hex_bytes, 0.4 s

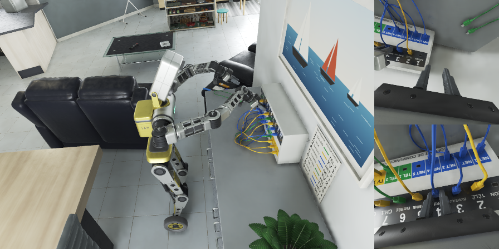R 395 998 1204, 72 70 0, -2 2 100, 15. L 255 916 1413, 77 64 1, -2 0 100, 30. Base. Camera 2114, -7 67 74, 99 10 0

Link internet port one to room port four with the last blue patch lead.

7BB802836800800800FFF800800800800800800BAD7FA7FE7FF
